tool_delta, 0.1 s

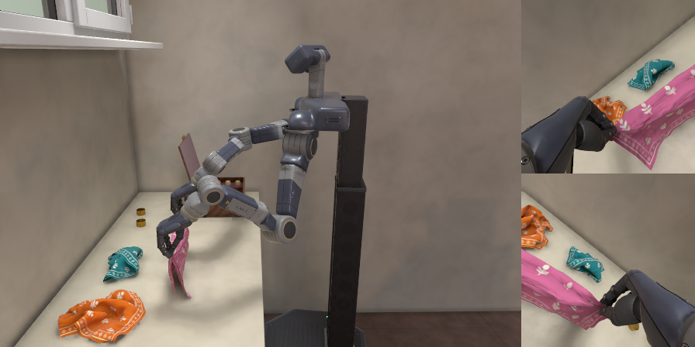R -291 580 1356, -7 100 0, -100 -7 -2, 0, tips 15 37 125, 22 49 125, 8 51 126, -13 47 122, -28 49 109. L -270 575 1084, -7 100 0, 100 7 2, 0, tips 13 -47 122, 22 -48 125, 3 -46 125, -12 -47 122, -28 -49 109. Base. Camera 1542, 0 29 96, 100 0 0

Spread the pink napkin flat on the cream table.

R500500500t506544475i496477488m497486492r500500500l500501500 L500500500500500500500t507468480i497521489m503510494l500500500 B500500500
